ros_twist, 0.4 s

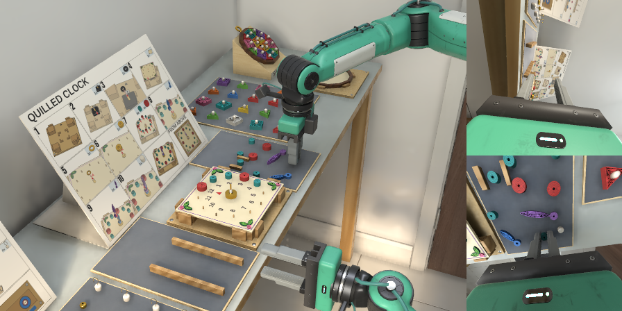R 564 -192 23, 1 0 -100, 0 -100 0, 14. L 476 188 59, 100 1 1, -1 0 100, 44. Base. Camera 207 874 768, 36 -75 -55, -91 -42 -3

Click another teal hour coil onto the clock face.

right_twist: {linear: {x: 0.002, y: 0.049, z: 0.123}, angular: {x: 0.00, y: 0.00, z: 0.00}}
right_gripper: {position: 0.000}
left_twist: {linear: {x: 0.000, y: 0.000, z: 0.000}, angular: {x: 0.00, y: 0.00, z: 0.00}}
left_gripper: {position: 0.044}
cmd_vel: {linear: {x: 0.000, y: 0.000}, angular: {z: 0.000}}
